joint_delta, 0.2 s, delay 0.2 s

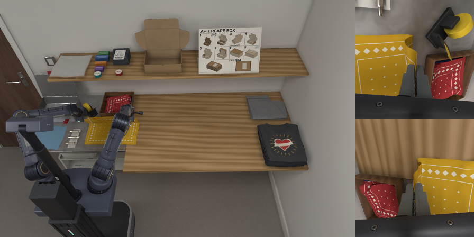R joints 15 27 8 96 -36 28 -76, 580 -310 969, 48 0 -88, -88 1 -48, 2. L joints 5 46 39 94 -78 54 -22, 583 62 970, 48 -1 -87, 87 -1 48, 2. Torso joints 517. Base. Camera -742 -705 2449, 66 3 -75, 1 -100 -3

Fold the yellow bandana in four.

R486479444603448392555498 L500491480603407466635498
